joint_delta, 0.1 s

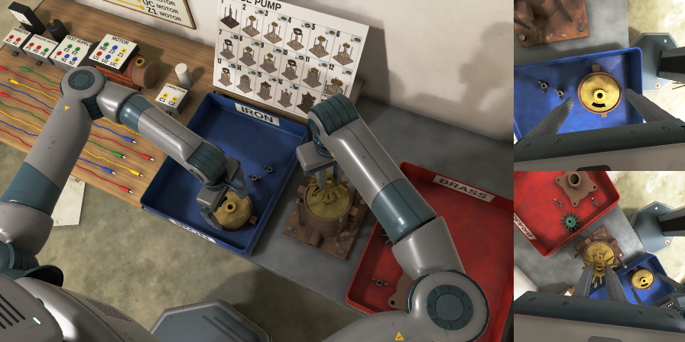R joints 103 32 -92 96 -79 94 10, 622 -153 1081, 0 -1 -100, -81 58 0, 27. L joints 86 28 -98 119 82 -84 11, 489 76 898, 0 0 -100, -99 -15 0, 128. Torso joints 719. Base. Camera 272 -333 1980, 28 33 -90, 57 -81 -12

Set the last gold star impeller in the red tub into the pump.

R480505493513479479506473 L475499488489476514499500 B500500500
